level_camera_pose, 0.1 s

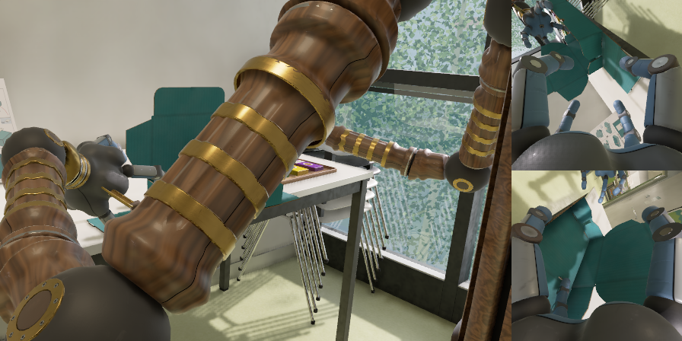R -35 276 1194, -79 22 -58, -62 -33 72, 195, tips 0 -109 179, 109 0 179, 0 109 179, -105 -1 180. L -238 283 901, 22 43 88, 29 83 -47, 116, tips 0 68 179, 67 0 179, 0 -68 179, -68 0 179. Base. Camera 1128, 2 24 97, 100 -6 0
R491569548421522442438467572195t500500500i500500500m500500500r500500500 L440571475522543588529583453116t500500500i500500500m500500500r500500500 B500500500

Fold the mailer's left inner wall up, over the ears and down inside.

R491571549421522443438468572195t500503501r454499472 L440580476523543588528583452116
